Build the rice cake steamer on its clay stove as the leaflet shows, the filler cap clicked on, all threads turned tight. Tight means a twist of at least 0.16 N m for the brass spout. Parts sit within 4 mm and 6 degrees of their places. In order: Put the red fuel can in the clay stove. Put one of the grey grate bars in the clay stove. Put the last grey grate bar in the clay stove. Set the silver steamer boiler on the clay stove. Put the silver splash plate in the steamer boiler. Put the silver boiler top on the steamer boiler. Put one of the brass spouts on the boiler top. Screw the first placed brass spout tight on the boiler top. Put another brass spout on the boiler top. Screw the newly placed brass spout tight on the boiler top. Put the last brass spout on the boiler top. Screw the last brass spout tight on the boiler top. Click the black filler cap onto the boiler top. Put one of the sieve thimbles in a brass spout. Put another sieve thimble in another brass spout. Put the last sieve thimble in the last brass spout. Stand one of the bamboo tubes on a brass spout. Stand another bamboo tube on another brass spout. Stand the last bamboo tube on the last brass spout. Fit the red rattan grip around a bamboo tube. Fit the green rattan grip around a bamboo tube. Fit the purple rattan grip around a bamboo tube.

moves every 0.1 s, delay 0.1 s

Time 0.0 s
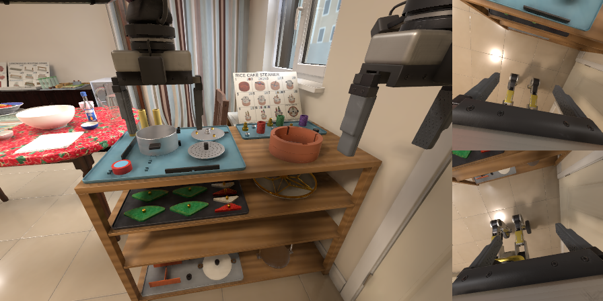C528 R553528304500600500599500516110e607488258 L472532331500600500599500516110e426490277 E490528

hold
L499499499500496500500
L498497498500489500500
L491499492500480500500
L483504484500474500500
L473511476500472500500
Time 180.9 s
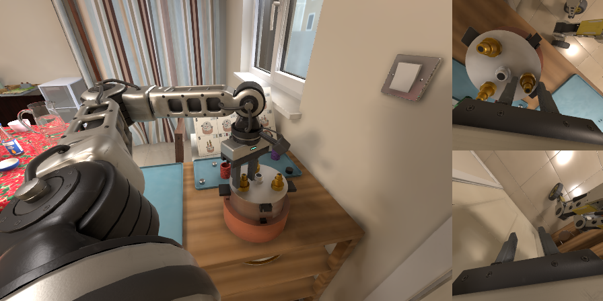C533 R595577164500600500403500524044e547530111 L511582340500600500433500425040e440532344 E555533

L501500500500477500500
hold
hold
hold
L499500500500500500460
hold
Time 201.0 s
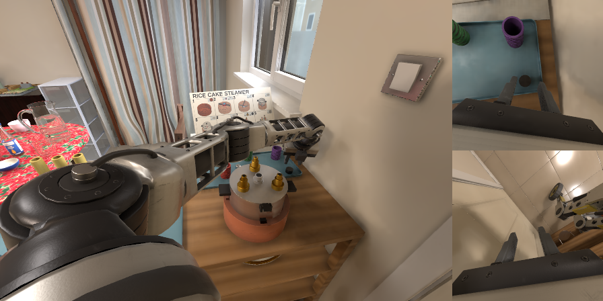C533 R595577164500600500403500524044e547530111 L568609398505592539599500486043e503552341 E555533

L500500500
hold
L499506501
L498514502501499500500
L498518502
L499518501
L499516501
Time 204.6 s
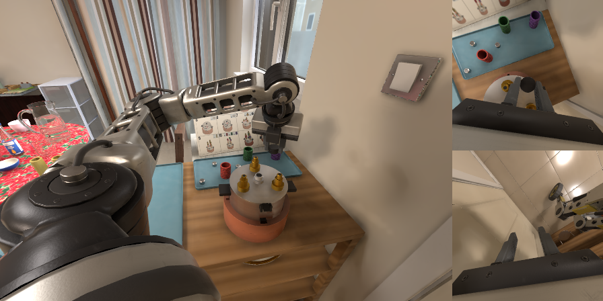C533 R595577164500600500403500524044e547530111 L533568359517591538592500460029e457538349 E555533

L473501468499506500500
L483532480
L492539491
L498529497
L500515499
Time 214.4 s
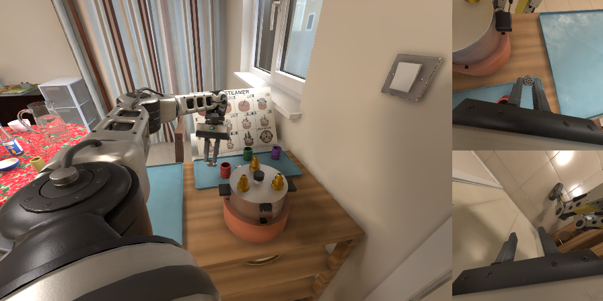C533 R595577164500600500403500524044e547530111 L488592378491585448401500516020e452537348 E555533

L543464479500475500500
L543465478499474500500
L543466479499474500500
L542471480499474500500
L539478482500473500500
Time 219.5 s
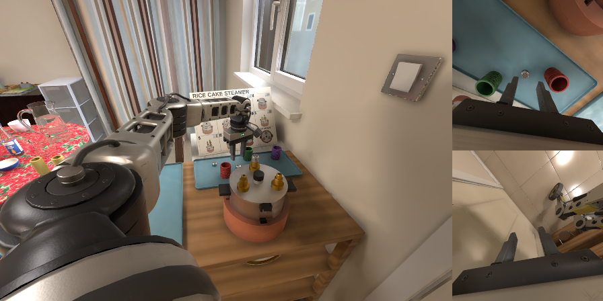C533 R595577164500600500403500524044e547530111 L512609404499600499416499446038e467541350 E555533

hold
hold
hold
L502509501
L504517501
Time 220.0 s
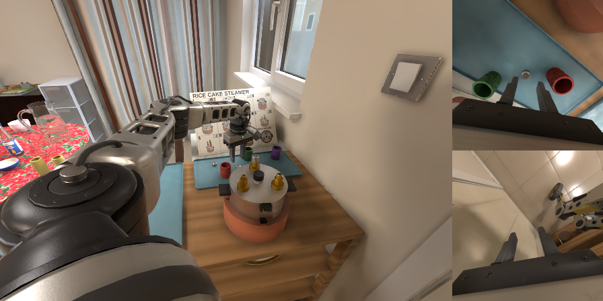C533 R595577164500600500403500524044e547530111 L513611405500600500416500446038e468542350 E555533

L503520500
L502518500
L500516500
L500513500
L500507500
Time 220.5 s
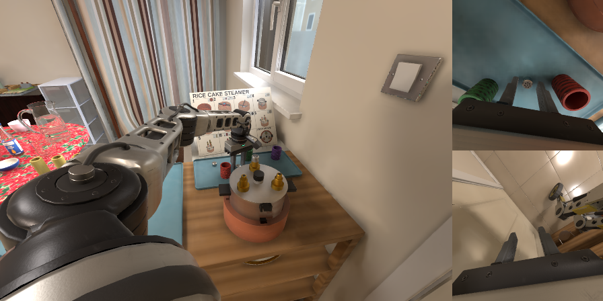C533 R595577164500600500403500524044e547530111 L513620405500600500416500446038e471546350 E555533

hold
hold
L500500500500500500462
hold
hold
hold
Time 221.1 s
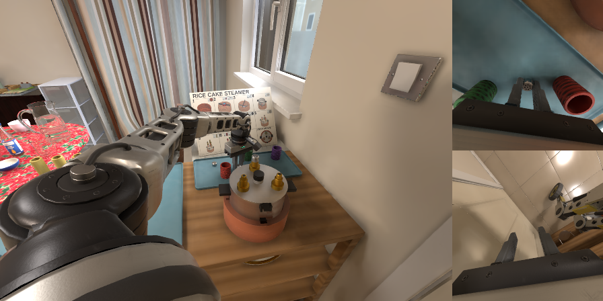C533 R595577164500600500403500524044e547530111 L514621405500600500416500446020e472547349 E555533

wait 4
L500498500
L500488501
L501476499
L509467487e487481502
L518462474
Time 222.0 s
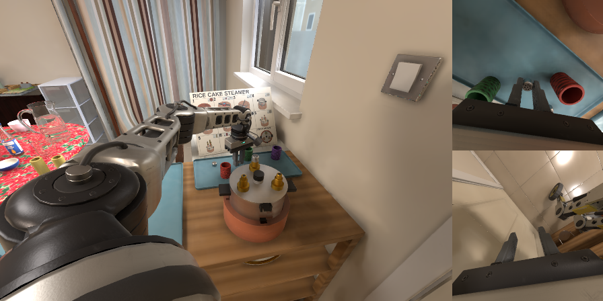C533 R595577164500600500403500524044e547530111 L514614404500600500416500446020e470545350 E555533

L523461467
L525462465
L526463463
L526463463
L525463462
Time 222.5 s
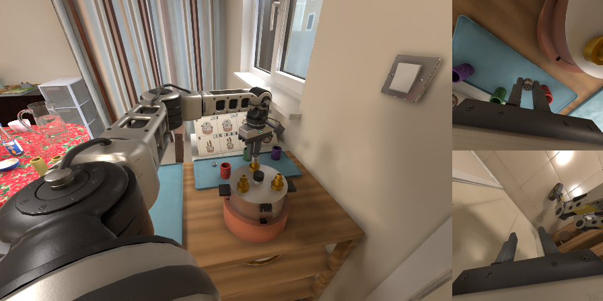C533 R595577164500600500403500524044e547530111 L527594386500600501416500446020e464536350 E555533

L524464461
L521465458
L516467455e503488499
L508471451e500488499
L502475449e498491499
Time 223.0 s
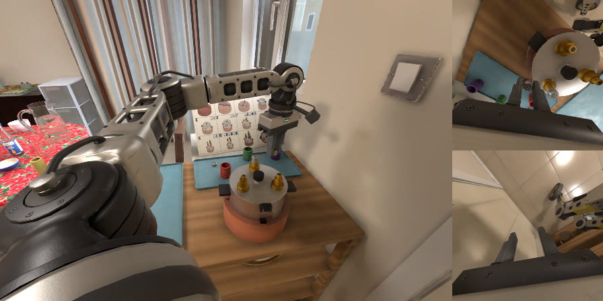C533 R595577164500600500403500524044e547530111 L537575363500600501416500446020e467530350 E555533

L498484449e495493499
L495494452
L495506467
L498513484
L499512494
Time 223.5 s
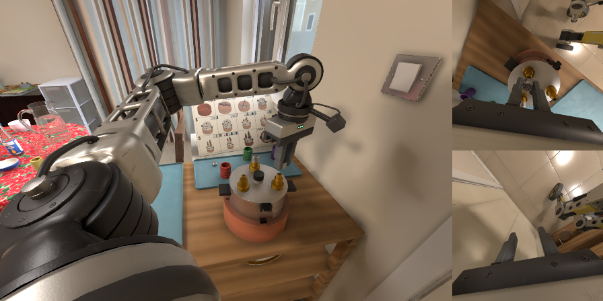C533 R595577164500600500403500524044e547530111 L535571341500600501416500446020e465527350 E555533

hold
hold
hold
L500501502
L500502503
L500504503
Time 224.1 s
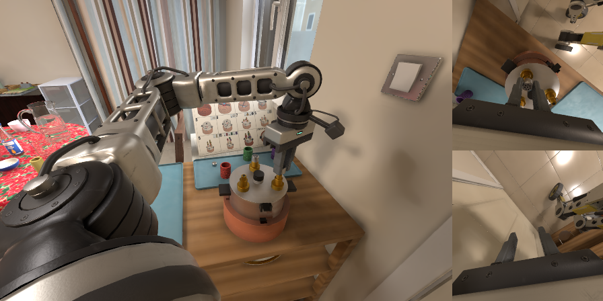C533 R595577164500600500403500524044e547530111 L535573341499600500416500446020e464528350 E555533

L500505502
L500506501
L500506500
L500505500
L500505500
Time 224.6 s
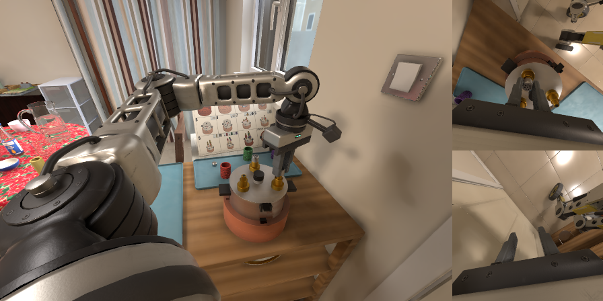C533 R595577164500600500403500524044e547530111 L535576341499600500416499446020e464529350 E555533

L500507500
L500500500
hold
hold
hold
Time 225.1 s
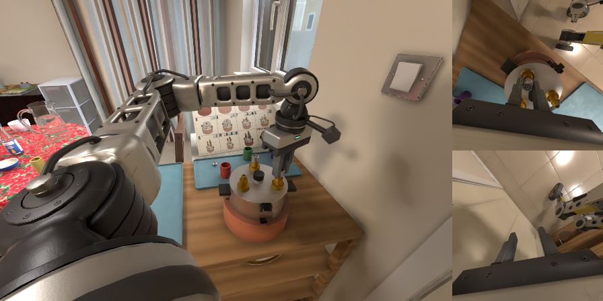C533 R595577164500600500403500524044e547530111 L535576341500600500416500446020e464529350 E555533

hold
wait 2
L500499500501500500500
hold
L499500500
L499501500
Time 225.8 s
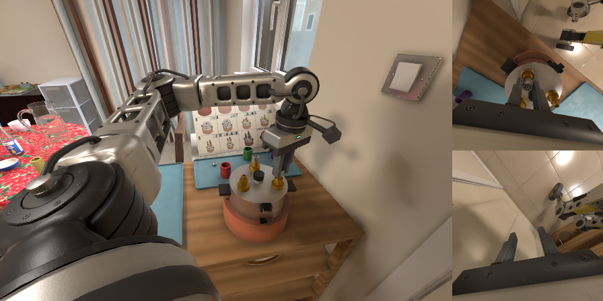C533 R595577164500600500403500524044e547530111 L535575341499600501416500446020e464529350 E555533

L499503500
L500505500
L500506500
L500506500
L500506500
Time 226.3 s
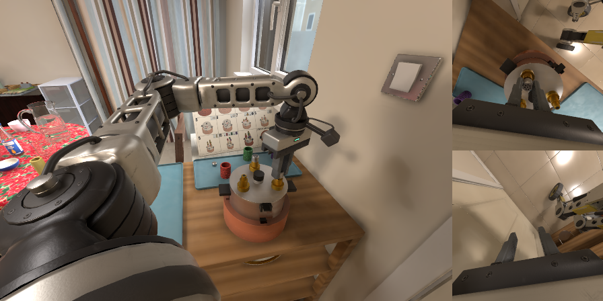C533 R595577164500600500403500524044e547530111 L535578341500600501416500446020e464530350 E555533

L500505500
hold
hold
L500500500
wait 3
L500500500500500500518
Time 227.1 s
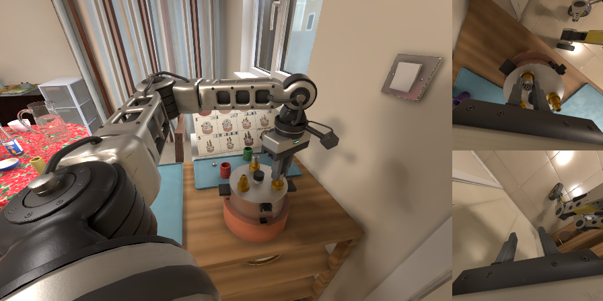C533 R595577164500600500403500524044e547530111 L535579341499600501416500446020e464530350 E555533

hold
hold
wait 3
L500499500
L500487500
L499474502500498500500
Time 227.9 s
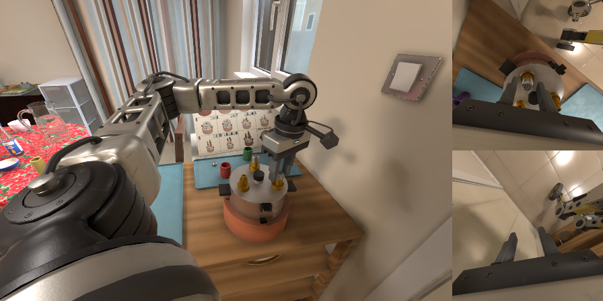C533 R595577164500600500403500524044e547530111 L535576341499600501416500446038e464529350 E555533

L490471514500495500500
L480476529500492500500
L471489543500492500500
L466502550500494500500
L464510552500494500500
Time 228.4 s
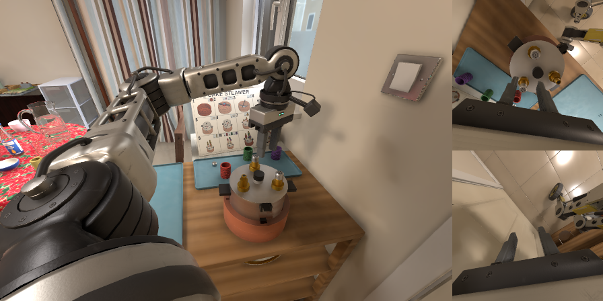C533 R595577164500600500403500524044e547530111 L524568358500600500422500437038e454529348 E555533

L464511552500494500500
L464512551500494501500
L464512552501493501500
L465512552501493500500
L465512552501493500500
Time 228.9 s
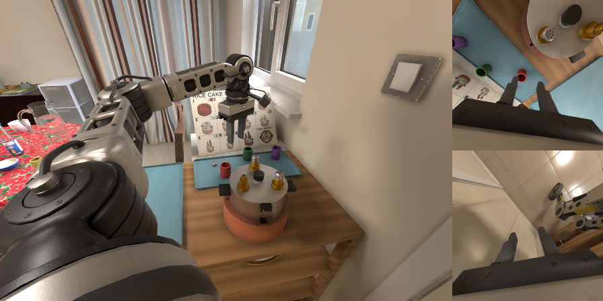C533 R595577164500600500403500524044e547530111 L506573383499600500430499429038e447532347 E555533

L466515551501493500500e505498501
L468521548501493500500
L473534540501495500500
L480548530501497500500
L490556517
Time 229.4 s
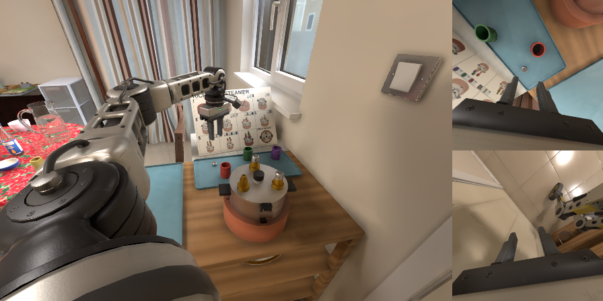C533 R595577164500600500403500524044e547530111 L489589409500600499439499421038e451534348 E555533

L497556507
L500544502
L501529500
L502514499
L501505500
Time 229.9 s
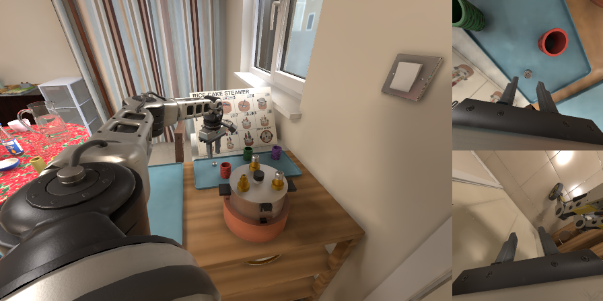C533 R595577164500600500403500524044e547530111 L488609410500600500439500421038e453540348 E555533

hold
hold
L500508499
L499516499499500500500
L499520499
L501519499
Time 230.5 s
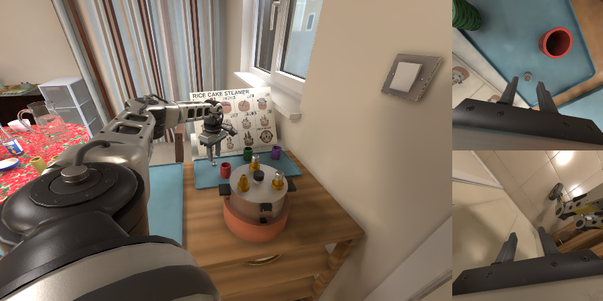C533 R595577164500600500403500524044e547530111 L488613410500600500439500421038e454541349 E555533

L501517499
L500514500
L499508500
hold
hold
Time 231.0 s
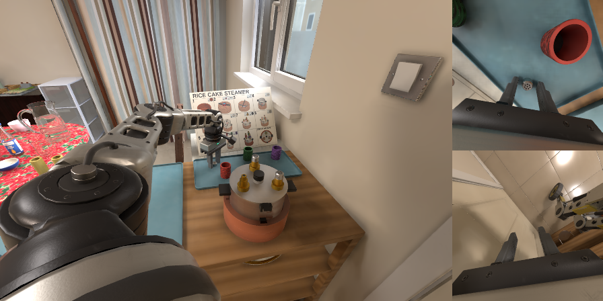C533 R595577164500600500403500524044e547530111 L488621410500600499439500421038e457544349 E555533

L500499500500500500462
hold
hold
hold
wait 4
L500498500
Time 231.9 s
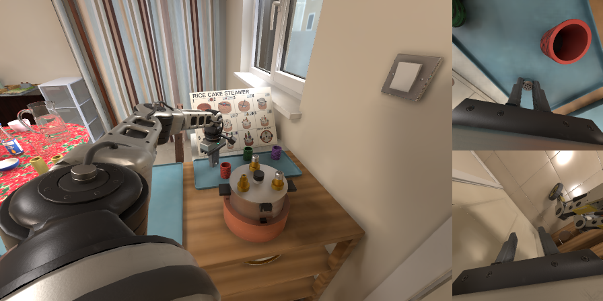C533 R595577164500600500403500524044e547530111 L488620410500600499439500421020e457544349 E555533

L501488500
L501476498500502500500
L505469485500506500500
L510468470500509500500
L514468459500509500500
